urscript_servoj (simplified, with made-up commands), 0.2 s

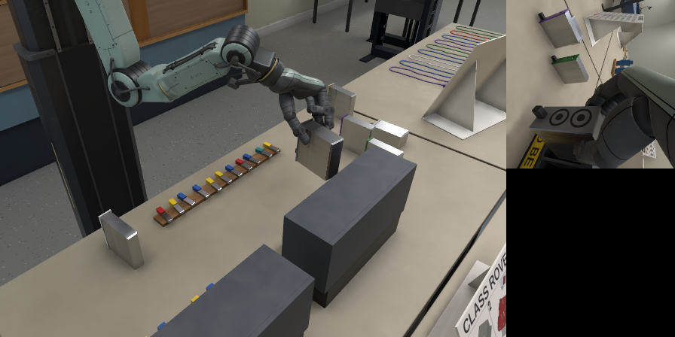R joints -22 9 113 19 -76 -73, 588 263 233, 58 -6 -81, 8 100 -2, 34, tips 20 29 149, 31 81 150, 8 82 150, -14 52 67. Torso joints 767. Base. Camera 1099 -402 754, -59 54 -60, 68 73 0
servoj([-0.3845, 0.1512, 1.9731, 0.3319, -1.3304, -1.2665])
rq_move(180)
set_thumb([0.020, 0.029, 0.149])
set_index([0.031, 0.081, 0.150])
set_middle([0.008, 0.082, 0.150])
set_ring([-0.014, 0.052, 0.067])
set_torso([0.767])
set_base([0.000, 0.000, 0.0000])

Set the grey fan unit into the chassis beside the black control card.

servoj([-0.4367, 0.1871, 1.8623, 0.3844, -1.2663, -1.3371])
rq_move(213)
set_thumb([0.023, 0.063, 0.138])
set_index([0.029, 0.065, 0.145])
set_middle([0.007, 0.066, 0.144])
set_base([0.000, 0.000, -0.0001])
